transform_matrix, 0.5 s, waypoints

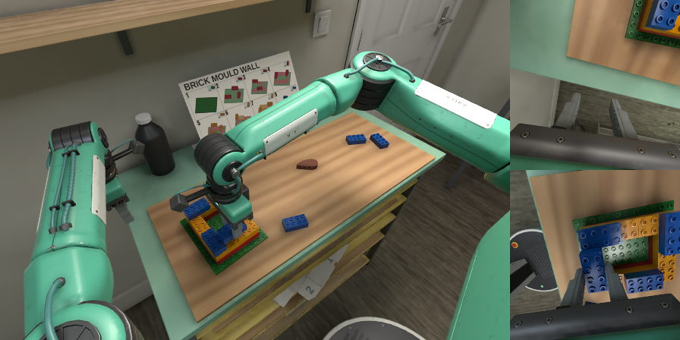R 557 119 102, 0 1 -100, 98 -18 0, 30. L 787 261 109, 0 0 -100, -98 18 0, 44. Camera 287 315 600, 50 -52 -70, -74 -67 -4
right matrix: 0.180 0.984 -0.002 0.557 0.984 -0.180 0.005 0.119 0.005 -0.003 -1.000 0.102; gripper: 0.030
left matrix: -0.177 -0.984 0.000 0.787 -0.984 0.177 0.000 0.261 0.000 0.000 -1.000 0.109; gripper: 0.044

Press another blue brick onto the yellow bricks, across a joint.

right matrix: 0.180 0.984 -0.002 0.557 0.984 -0.180 0.005 0.116 0.004 -0.003 -1.000 0.100; gripper: 0.020
left matrix: -0.176 -0.984 0.000 0.786 -0.984 0.176 0.004 0.259 -0.004 0.001 -1.000 0.109
